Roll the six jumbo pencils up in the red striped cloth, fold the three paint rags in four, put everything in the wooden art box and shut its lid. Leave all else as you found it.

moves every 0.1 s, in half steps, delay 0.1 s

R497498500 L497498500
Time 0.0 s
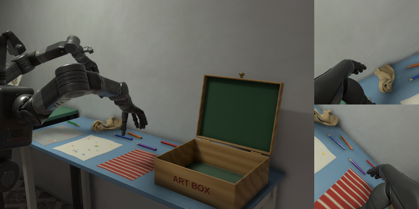C514 R471611599500600500551500586096t515488623i521606624m504606625r487607622l472604602e433539507 L411571689500600500449500414096t515512623i521394624m504394625r487393622l472396602e324547683

Rm500498500
Ri498500500m500481499r500489501l500498501
Ri496500500m500456485r500458494l502476507
R497496500i495500500m502446462r502437467l506446496
Rm502460457r503451448l507440468
Ri498500500m502484470l505463455
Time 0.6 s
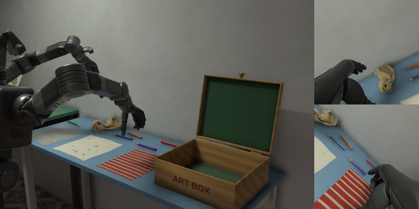C514 R471611599499600500551500586076t515488623i517605624m505552598r489549601l476561605e433539508 L411571689500600500449500414096t515512623i521394624m504394625r487393622l472396602e324547683

Rl501490466
Rm500499494l500500486
Rm500500496r500500495l500501494
Rm500500497 Lm500502500
Rr500500498 Li498500500m500519499r500511501l500502501
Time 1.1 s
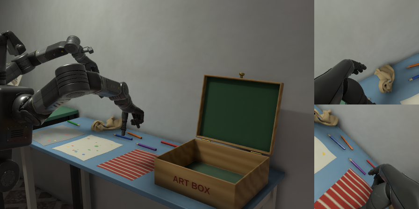C514 R471611599500600500551500586072t515488623i515606624m506544575r490540567l478539560e433539507 L411571689500600500449500414096t515512623i521394624m504394625r487393622l472396602e324547683

Rr500500499 Li496500500m500544485r500542494l502524507
Li495500500m502554462r502563467l506554496
Lm502540457r503549448l507560468
Li498500500m502516470r502522458l505537455
Lr501503481l501510466
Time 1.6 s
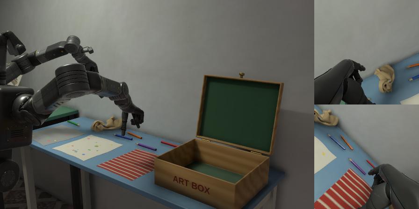C514 R471611599500600500551500586072t515488623i515606624m506544575r490540566l479539560e433539507 L411571689500600500449500414072t515512623i516396624m506455585r490460580l478459585e324547683

Lm500501494l500500486
Li500501500m500500496r500499495l500499494
R500500503t500504501i500497501 L491504505t500496501i500504501m500500497
R503502510500502500500t500512503i500488503m500500497r500501498l500500498 L484512512500502500500t500484504i500515504m500500497l501500497
R506506521500504500500t500503501i500497501m500499500r500501500l501500500 L472526527500506500500t500496501i500503501m500500499l500500499
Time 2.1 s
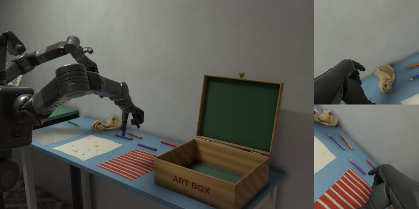C514 R471611599500600500551500586069t515490624i515603624m506544574r490540566l479539560e433539508 L410571690500600500449500414068t515510624i515398625m506456575r490460567l479461560e324547684

R508508529500504500500t500501500i500499500m500500501 L465536537500508500500
R510510533502504499500t500501500i500498500m500500501r500500501l500500501 L459544545500508500500t500501499i500499499m500500501
R511510534502506499500t500515502i500484502m500500498r500500498l500500498 L457546546500508500500t500498499i500499499
R513512533500506500500t500504500i500497500m501500500r500499500l500501500 L457546546499508498500t500496500
R513512533499506498500t500504500i500496500m501500500l501500500 L457544546499508498500t500496500i500497499
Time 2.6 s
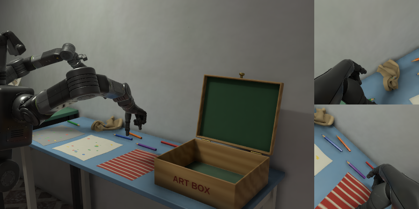C514 R474615608499600500555500583049t515503626i515589627m506543573r490540565l479539559e442544514 L401583701500600500443500418056t515503624i516407627m506456574r490460566l478461559e310555692

R511512534500506500500t500514500i500486500m500500498r500500498l500500499 L457546546500508500500t500495500i500502498
R511510534502506499500t500499499i500500499m499500501r500501500l500500501 L456546544500508500500t500495500i500498499
R511512534502506499500t500498499i500503498r500500501l500500501 L456546544500508500500t500496499i500491498
R511512534t500495497i500506496 L456546544500508500500t500496496
R511512534500504500500t500501496i500498493e532550528 L457544546502508499500t500495493
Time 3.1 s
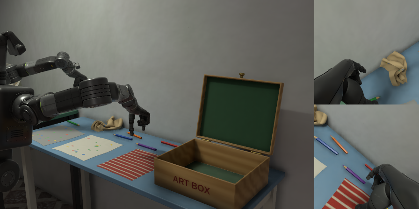C514 R478618616500600500559500581047t515504624i515589625m506543575r490540566l479539560e450554520 L390595712500600500437500422053t515495623i515399625m506456574r490460566l478461559e297564697

R513510533500506500500t500504494i500497493e529542531 L457546546502508499500t500496493
R513510533499506498500t500504493i500496492 L457546546500508500500t500493489
R513510533500506497500t500504493i500497494 L457546546500508500500t500494491
R511512534502506499500t500505491i500495493 L458548543500508500500t500495492
R511510534502506499500t500507495i500496499m500500499 L459550542500508500500t501494495
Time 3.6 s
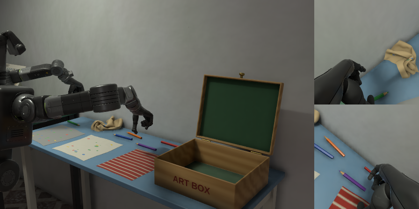C514 R481622624500600499563500578038t516510615i515582614m506543575r490540566l479539560e455558527 L381606722500600500432500426043t516486610i516399625m506456574r490460566l478461559e287570699

R510514533t500513498i501488498m500500497r500501498l500500498 L463552537500508500500t501492496i500504501
R509516528500504500500t500502497i500498496m501500500r499500500l500500499 L465558533t501485495i500520503m500500497r500500498l501499498
R510522523t500500495i500500495m500500501l500500501 L468562527t500495500i499503500m501500500r500501500l501500500
R508526517i500502497r500500501l500500501 L470564523t500500501i499501498m500500501r500500501
R506530511t501506498i501494499 L473562521t501501502r500500501
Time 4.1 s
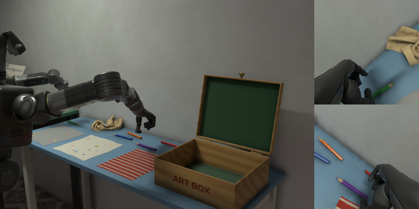C514 R484627631500600499565501576028t515517608i516576608m506543574r490540566l479539560e457550539 L373620731500600500429500429024t517474605i515413628m507456573r490460566l479461559e278578699

R503526508t501504499i501495500 L477556516t500502500i500500497
R504522505t501504500i501495500 L480544513t500499500i500505490
R502516503t501502500i501496500 L485532509t500498500i501511483
R500508500i500497500 L491518505i501510484
Rt500501500i500498500 L494508502i501509491
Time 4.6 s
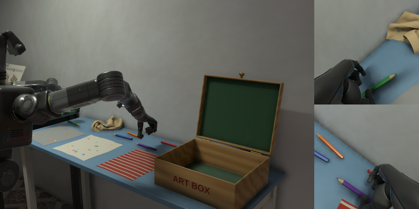C514 R486633633500600499565501576019t517523607i518569608m506544574r490540566l479539560e458551544 L368633735500600500429500429021t517474606i515420613m506456575r490460566l479461559e274584698

R497498500t500503499i500498499 L497500500i501510498
Rt500507498i501492497m500500498r500500498l500500498 Lt500500499i500502499m500500499r500500499
Rt500502500i500500501m501500500r499500500l501500500 Lt501490496i502508496m500500497r500500497l500499498
Rt500504499i500497499m500500499r500500499l501500500 Lt500501500i500504500m500501500r500499500l500500501
Rt500499501i499504501m500500501r500500501l500500501 Lt500497499i501509498m500500499r500500499l500500499
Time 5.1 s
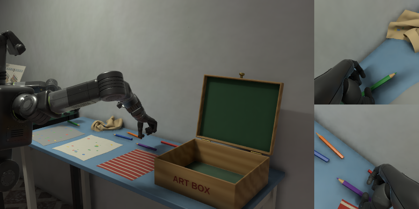C514 R486633633500600500565500576012t517528606i518565607m506543573r490540565l479539559e459551544 L368633735500600500429500429009t517468604i518433606m506457573r490460565l479461558e274585698

R496494498 L499496498t500505502i500500502m500500502r500500501l500500501
L497494500t501495499i501506498m500500499r500500499l500500499
Lt500504502i499497502m500500501r500500501l500500501
Rt500499500
hold
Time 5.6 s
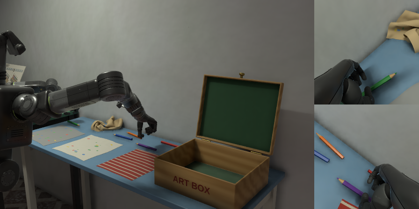C514 R485633633500600500565500576014t517527606i517568607m506543574r490540566l478539560e458551544 L368633735500600500429500429012t517472606i517434608m506457574r490460566l478461559e274584698

hold
R499504498 L499506498
R499512498 L499514498
R500524500 L499526498
R502530499502500499500 L500532500
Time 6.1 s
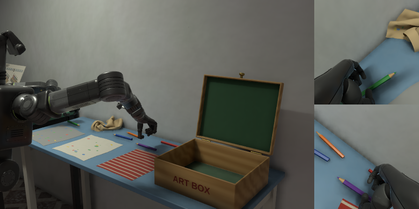C514 R486636633500600500565500576014t517526606i517568607m506543574r490540566l478539560e459552545 L368635735500600500429500429014t517474607i517432608m506457574r490460566l478461559e274586697

R502534499 L500538500
R502534499 L500536500500502497500
R500532500 L499532498
R499528498 L499528498
R499520498 L499522498
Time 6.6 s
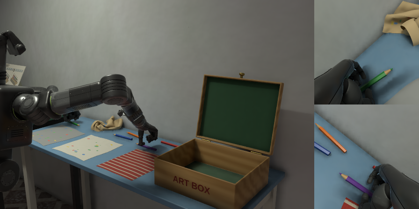C514 R486644633500600500565500576014t517526606i517568607m506543574r490540566l478539560e460555547 L369644735501600500429501430014t517474607i517432608m506457574r490460566l478461559e274589697

R499512498 L500514500
R499504498 L500504500500500500500
hold
L497498500
L497498500
hold
R497498500
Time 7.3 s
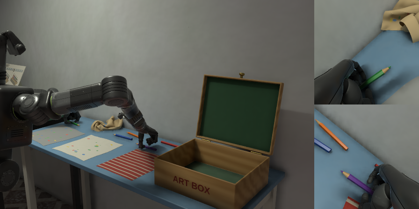C514 R487647633500600500565500576014t517526606i517568607m506543574r490540566l478539560e461556548 L369647735501600500429500430014t517474607i517432608m506457574r490460566l478461559e275591697

R497500500 L497500500
hold
R499500498 L497502500
L499502498
R499500498
L499500498
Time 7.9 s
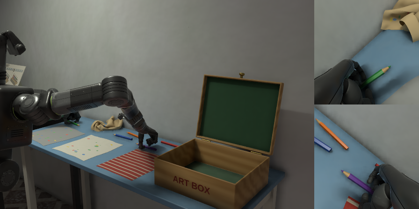C514 R487647633500600500565500576014t517526606i517568607m506543574r490540566l478539560e461557548 L369647735500600500429500430014t517474607i517432608m506457574r490460566l478461559e275591697

R497500500 L497500500
R497500500 L497502500
R497500500 L497502500
R498500501 L499502498
L499500498
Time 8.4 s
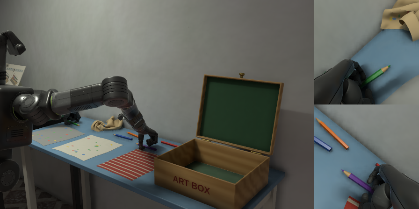C514 R486648633500600500565500576014t517526606i517568607m506543574r490540566l478539560e461557548 L369648735500600500429500430014t517474607i517432608m506457574r490460566l478461559e275591697

R499500498 L499500498
hold
hold
hold
Rt500503500i500498500 Lt500497500i500503500
Rt501505500i501496500 Lt500495500i500505500
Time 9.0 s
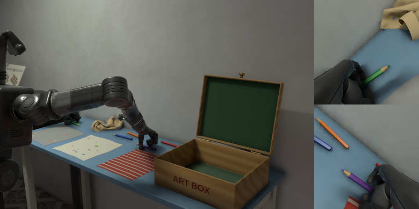C514 R487648633500600500565500576014t517526606i517568607m506543574r490540566l478539560e461557548 L369649735501600500429500430014t517474607i517432608m506457574r490460566l478461559e275592697

Ri501496500 Li500505500
Ri500495500 Li501505500
Ri500496500 Lt500498500i501505500
Rt500501500i500495500 Li500505500
Rt500502500i501495500 Lt500498500i500505500
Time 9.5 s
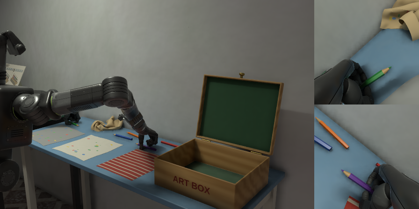C514 R487648633500600500565500576006t518531606i518561608m506543574r490540566l478539560e461557548 L369649735501600500429500430005t517468607i518440608m506457574r490460566l478461559e275592697

Rt500503500i501495500 Lt500497499i500503500
Rt500503500i501495500 L497500500t500499498i500502498
Rt500500499i500499499 L497502500t501498497i501503497m500500497r500500497l501500498
R497500500t500502498i500497498m500500497r500500497l501500498 Lt501498498
Rt500503498 Lt501497499i501504499m500500497r500500497l501500497
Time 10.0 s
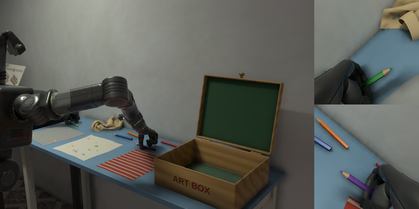C514 R487648633500600500565500576003t518533607i519558608m506543574r490540566l478539560e461557548 L369649735501600500429500430003t517467606i518442607m506457573r490460565l479461559e275592697

Rt500504498i500496498m500500497r500500497l501500497 L499500498t500497499m500500497r500500497
Rt500503499m500500497r500500497 Lm500500497r500500497l500500498
Rm500500497r500500497l500500498 Lm500500497r500500497l500500498
R499500498m500500497r500500497l500500498
Lt500498499m500500497r500499498l500499498
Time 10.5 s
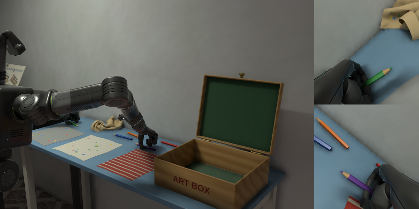C514 R486648633500600500565500576002t518534606i518558608m506543568r490540561l479539555e461557549 L369649735501600500429501430002t518466606i519442608m506457567r490460560l479461555e275592697

Rm500500497r500501498l500501498
hold
Lm500499499r499499499l500499499
Rm500501499r500501499l500501499
hold
hold
Rr499501499 L499500498
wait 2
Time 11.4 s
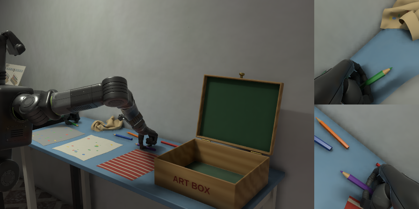C514 R486648633500600500565500576002t518534606i518558608m506544565r490542557l478541553e461557549 L369649735501600500429500430002t518466606i519442608m506456564r490458558l478459553e275592697

hold
R499498498
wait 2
R497492500 L499492498
R497484500 L499484498
R499478498 L499478498
R499476498 L497476500t500497499i501505498r500499499
R497476500 L497478500
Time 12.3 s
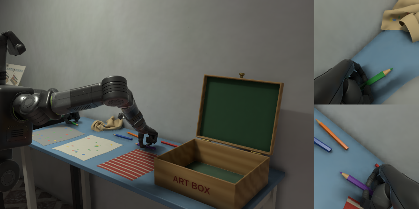C514 R487646633500600500565500576002t518534606i518557607m506544564r490542557l478541553e461556548 L369647735501600500428500430002t518466606i519443608m506456564r490458558l478459553e275591697

R497476500 L498478501
R497478500500498500500 L497478500
R497478500 L497478500
R497476500 L499478498
R499478498 L499480498
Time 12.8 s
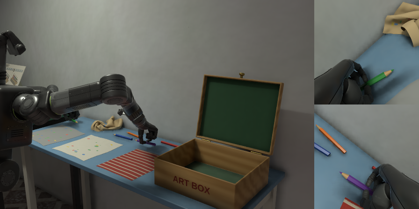C514 R486641633500600500565500576002t518534606i518557607m506544564r490542557l478541553e460554546 L369642735501600500429500430002t518466607i519444608m506456564r490458557l478459552e274589697

R499486498 L499486498
L497492500
R497496500
hold
hold
